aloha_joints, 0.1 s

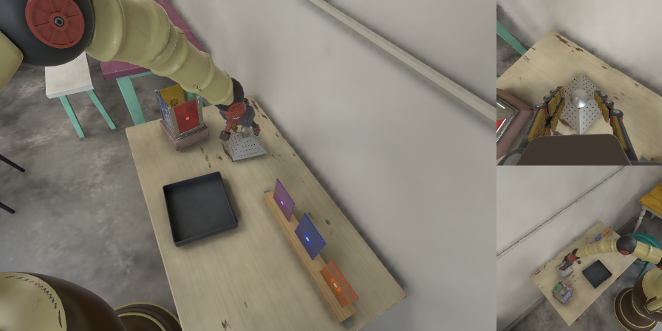R joints -42 39 27 72 29 13 -38, 619 567 98, 30 42 -86, 79 -61 -1, 66. Torso joints 261. Camera 447 -62 724, 18 59 -79, 97 -23 5
[-0.729, 0.679, 0.471, 1.258, 0.512, 0.224, -0.656, 0.50, 0.261]

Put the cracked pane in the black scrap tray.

[-0.732, 0.601, 0.482, 1.307, 0.518, 0.249, -0.683, 0.50, 0.261]
